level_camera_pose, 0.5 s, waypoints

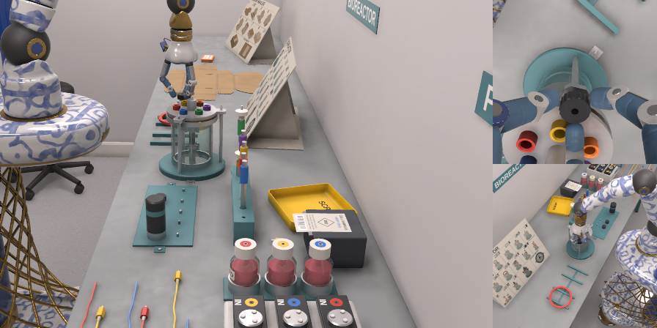R -166 471 1526, 0 100 -1, 99 0 17, 31, tips 0 -24 147, 21 11 147, -20 12 147. Base. Camera 668, 1 41 91, 100 -3 0
R459618632500600499599500517031t500500500i500500500m500500500 B500500500

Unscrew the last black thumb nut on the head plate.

R459618632500600499557500418031t500501499i501501500
